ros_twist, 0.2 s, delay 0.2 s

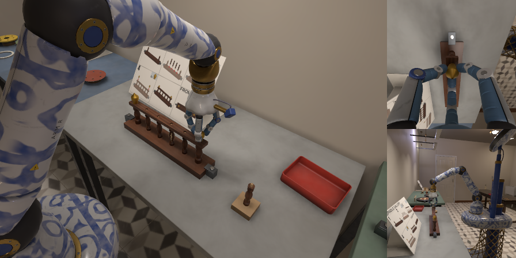R 537 12 145, 0 -1 -100, -91 42 0, 21, tips 0 -18 146, 18 10 147, -14 9 146. Base. Camera 128 -358 616, 55 54 -64, 72 -70 3

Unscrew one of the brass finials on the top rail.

twist: {linear: {x: 0.000, y: -0.001, z: -0.002}, angular: {x: 0.01, y: 0.01, z: 0.59}}
gripper: {position: 0.023}
thumb: {thumb_x: 0.000, thumb_y: -0.025, thumb_z: 0.006}
index: {index_x: 0.024, index_y: 0.017, index_z: 0.010}
middle: {middle_x: -0.026, middle_y: 0.011, middle_z: 0.011}
cmd_vel: {linear: {x: 0.000, y: 0.000}, angular: {z: 0.00}}
